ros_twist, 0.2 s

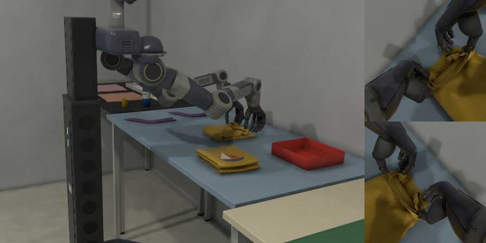R 657 -59 44, -24 5 -97, 91 36 -21, 37, tips 15 20 124, 21 72 126, 4 71 125, -13 72 122, -28 72 110. L 657 78 42, -24 -6 -97, -93 32 21, 37, tips 15 -20 124, 21 -73 125, 4 -72 125, -12 -70 122, -29 -72 110. Base. Camera -499 -1603 564, 45 86 -25, 89 -46 2

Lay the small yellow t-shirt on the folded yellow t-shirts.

right_twist: {linear: {x: 0.017, y: 0.000, z: 0.002}, angular: {x: 0.05, y: -0.09, z: 0.00}}
right_gripper: {position: 0.036}
right_thumb: {thumb_x: 0.000, thumb_y: 0.005, thumb_z: 0.003}
right_index: {index_x: 0.000, index_y: 0.000, index_z: 0.000}
right_middle: {middle_x: -0.001, middle_y: -0.005, middle_z: 0.002}
right_ring: {ring_x: 0.000, ring_y: 0.000, ring_z: 0.000}
right_little: {little_x: 0.002, little_y: 0.005, little_z: -0.001}
left_twist: {linear: {x: 0.013, y: -0.001, z: 0.000}, angular: {x: -0.04, y: -0.10, z: 0.00}}
left_gripper: {position: 0.037}
left_thumb: {thumb_x: 0.000, thumb_y: 0.000, thumb_z: 0.000}
left_index: {index_x: 0.000, index_y: 0.000, index_z: 0.000}
left_middle: {middle_x: 0.000, middle_y: 0.000, middle_z: 0.000}
left_ring: {ring_x: -0.001, ring_y: -0.005, ring_z: -0.002}
left_little: {little_x: 0.002, little_y: -0.005, little_z: -0.001}
cmd_vel: {linear: {x: 0.000, y: 0.000}, angular: {z: 0.00}}
